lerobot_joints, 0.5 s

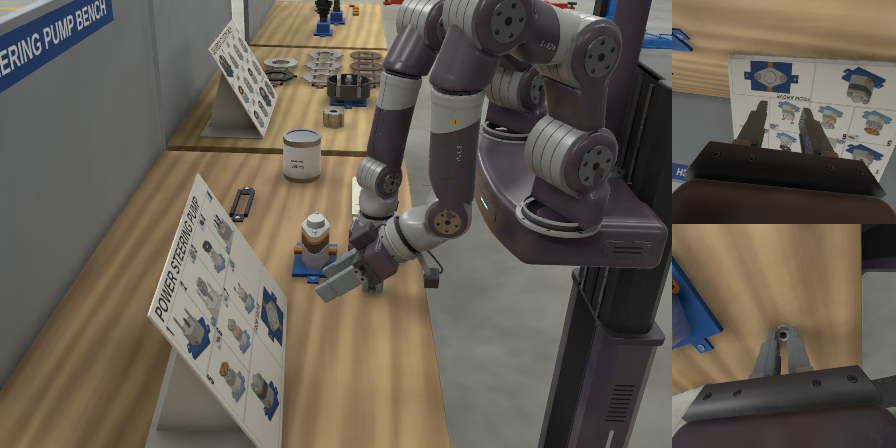R joints -39 39 33 96 1 12 -42, 336 38 16, 0 1 -100, -99 16 0, 15. L joints 25 9 49 124 -34 -51 -1, 413 247 148, 75 -13 -65, 17 99 0, 45. Torso joints 865. Base. Camera 394 1160 729, 1 -89 -46, -100 -3 2
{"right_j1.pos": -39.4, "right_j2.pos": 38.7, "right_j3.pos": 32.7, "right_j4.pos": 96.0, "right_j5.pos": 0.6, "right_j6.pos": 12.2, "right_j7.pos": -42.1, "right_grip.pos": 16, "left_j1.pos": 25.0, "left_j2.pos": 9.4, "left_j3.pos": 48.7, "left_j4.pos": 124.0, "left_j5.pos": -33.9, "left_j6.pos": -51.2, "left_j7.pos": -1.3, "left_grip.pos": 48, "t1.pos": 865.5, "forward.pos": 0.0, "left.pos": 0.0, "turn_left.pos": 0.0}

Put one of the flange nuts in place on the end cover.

{"right_j1.pos": -37.8, "right_j2.pos": 35.6, "right_j3.pos": 31.3, "right_j4.pos": 97.4, "right_j5.pos": 0.7, "right_j6.pos": 15.3, "right_j7.pos": -47.7, "right_grip.pos": 0, "left_j1.pos": 24.9, "left_j2.pos": 9.4, "left_j3.pos": 48.7, "left_j4.pos": 124.0, "left_j5.pos": -33.9, "left_j6.pos": -51.2, "left_j7.pos": -1.3, "left_grip.pos": 48, "t1.pos": 865.5, "forward.pos": 0.0, "left.pos": -0.1, "turn_left.pos": 0.0}
